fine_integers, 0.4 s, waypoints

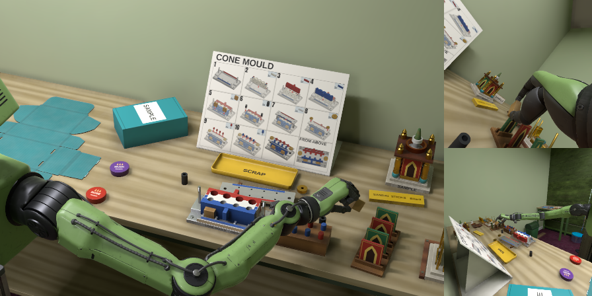R 581 -685 107, 63 -47 -62, 58 -25 77, 14, tips 15 26 124, 15 66 125, 6 45 63, -10 43 56. Base. Camera -717 -1021 1180, 72 39 -57, 49 -87 1
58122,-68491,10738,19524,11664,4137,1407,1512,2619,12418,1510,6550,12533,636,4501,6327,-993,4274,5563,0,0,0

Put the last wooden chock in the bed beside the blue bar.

56196,-67009,11625,17422,15731,4115,45,1710,4335,11947,1779,4785,12001,635,4504,6321,-990,4238,5626,2,0,3
